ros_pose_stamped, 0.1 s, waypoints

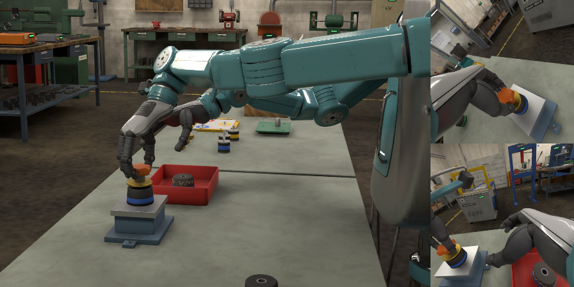R 610 -46 147, 20 77 -61, 97 -25 0, 72, tips 15 3 124, 21 90 126, 4 90 125. L 612 114 133, 0 0 -100, -37 -93 0, 37, tips 16 -20 125, 21 -71 125, 4 -71 126. Base. Camera 240 1224 459, 19 -96 -23, -98 -19 1
right_pose: {position: {x: 0.6099, y: -0.0456, z: 0.1468}, orientation: {x: -0.711, y: -0.549, z: -0.347, w: 0.271}}
right_gripper: {position: 0.0719}
right_thumb: {thumb_x: 0.0151, thumb_y: 0.0034, thumb_z: 0.1242}
right_index: {index_x: 0.0212, index_y: 0.0903, index_z: 0.1257}
right_middle: {middle_x: 0.0040, middle_y: 0.0904, middle_z: 0.1253}
left_pose: {position: {x: 0.6121, y: 0.1142, z: 0.1328}, orientation: {x: 0.982, y: -0.188, z: 0.000, w: 0.000}}
left_gripper: {position: 0.0365}
left_thumb: {thumb_x: 0.0158, thumb_y: -0.0196, thumb_z: 0.1248}
left_index: {index_x: 0.0211, index_y: -0.0712, index_z: 0.1253}
left_middle: {middle_x: 0.0042, middle_y: -0.0711, middle_z: 0.1258}
base: {forward: 0.0000, left: 0.0000, turn_left: 0.000}

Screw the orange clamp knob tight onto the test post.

right_pose: {position: {x: 0.6102, y: -0.0458, z: 0.1470}, orientation: {x: -0.709, y: -0.552, z: -0.346, w: 0.271}}
right_gripper: {position: 0.0725}
right_thumb: {thumb_x: 0.0152, thumb_y: 0.0035, thumb_z: 0.1242}
right_index: {index_x: 0.0211, index_y: 0.0908, index_z: 0.1248}
right_middle: {middle_x: 0.0041, middle_y: 0.0909, middle_z: 0.1250}
left_pose: {position: {x: 0.6136, y: 0.1144, z: 0.1312}, orientation: {x: 0.921, y: -0.390, z: 0.000, w: 0.000}}
left_gripper: {position: 0.0221}
left_thumb: {thumb_x: 0.0170, thumb_y: -0.0355, thumb_z: 0.1221}
left_index: {index_x: 0.0202, index_y: -0.0617, index_z: 0.1232}
left_middle: {middle_x: 0.0047, middle_y: -0.0660, middle_z: 0.1244}
base: {forward: -0.0001, left: 0.0002, turn_left: 0.001}
